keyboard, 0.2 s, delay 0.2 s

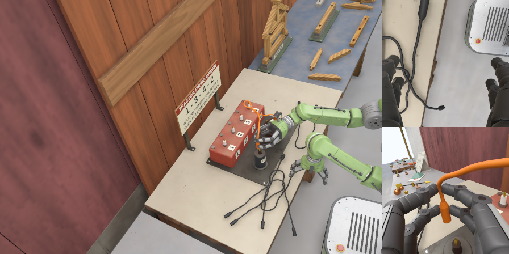R 97 1231 1018, -86 5 -51, -50 14 85, 2, tips 18 -16 145, 18 2 145, -18 11 145, -18 -13 146. L 299 1359 900, -5 99 11, 94 8 -34, 126, tips 18 74 147, 18 -74 147, -18 -74 147, -18 74 147. Base. Camera 1423, -12 73 68, 99 16 0

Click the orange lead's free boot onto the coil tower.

R> f2 w2 x2
